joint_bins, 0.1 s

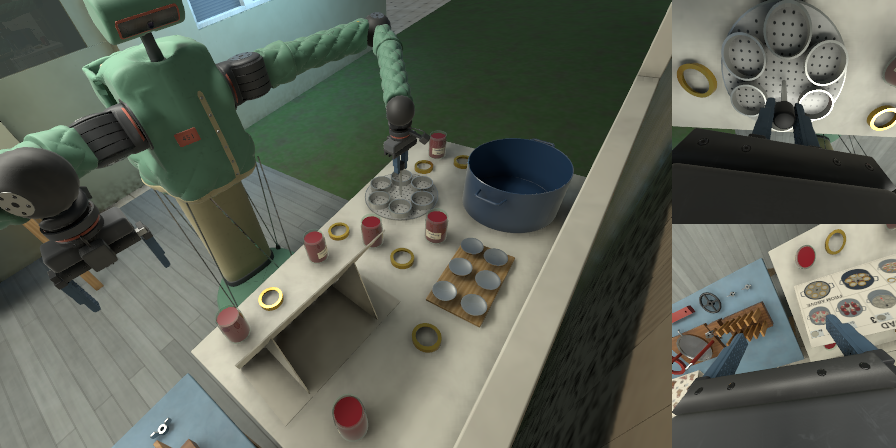R joints 117 63 -100 115 -73 98 -128, 655 -343 1205, 0 0 -100, 0 100 0, 110. L joints 94 86 -106 128 83 -80 43, 536 473 909, 0 0 -100, 0 -100 0, 25. Torso joints 657. Base. Camera 1180 -261 1621, -60 40 -70, 66 74 -14

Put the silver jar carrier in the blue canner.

128 128 128 128 128 128 128 255 130 129 132 128 132 123 129 34 128 128 128 128
